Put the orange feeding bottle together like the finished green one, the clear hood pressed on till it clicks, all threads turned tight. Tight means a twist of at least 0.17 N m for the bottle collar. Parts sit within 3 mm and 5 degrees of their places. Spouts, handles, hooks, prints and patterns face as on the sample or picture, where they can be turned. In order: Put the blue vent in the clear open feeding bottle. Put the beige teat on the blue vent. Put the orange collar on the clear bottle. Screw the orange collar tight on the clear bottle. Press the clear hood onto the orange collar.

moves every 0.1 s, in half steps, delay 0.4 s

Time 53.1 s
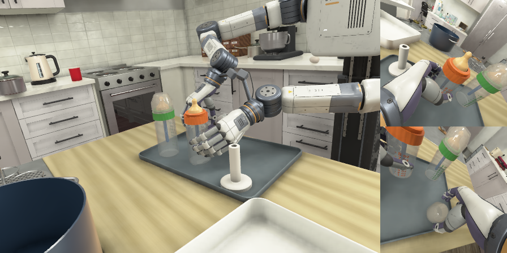C519 R505571454500600500404500472073t515502624i524591626m507591625r490541566l479539559e523499541 L502563408414544525528501596055t516487624i521419625m504417626r487419622l473421609e630540399

Rt500504500i500495500m500495500
Rt500504500m500495500
Rt500504500i500495500m500495500
Rt500499500i500495500m500500499
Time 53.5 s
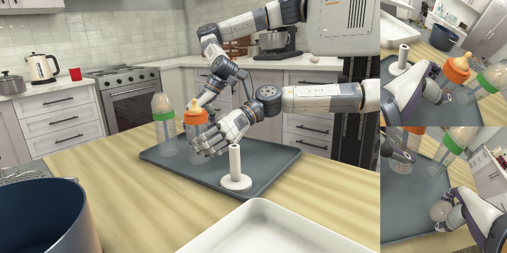C519 R505575454500600500404500472063t515507624i524586626m506585626r490541566l479539559e523501540 L502563408414544525528501596055t515487624i521419625m504417626r487419622l473421609e630540399

Ri500495500m500501500
Rt500506500i500499500m500497499
Rt501516499i499496499m500493499r500500498l500500498
Rt501524497i499492499m500489498r500500497
R500494500t501523497i499490499m500489498l500500497
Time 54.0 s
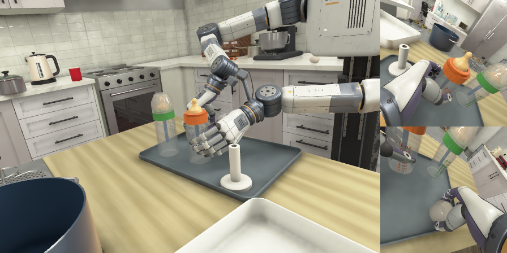C519 R505575454500600500404500472058t515507624i524580626m506582625r490541566l479539559e523501541 L502563408414544525528501596055t515488624i521419625m504417626r488419622l473421609e630540399

R500480500t501522497i499488499m500487498r500500497
R501454496500498500500t501522497i499488499r500500497l501501498
R501426487500494500500l501501498
R499402480500488500500r500500497l501501498
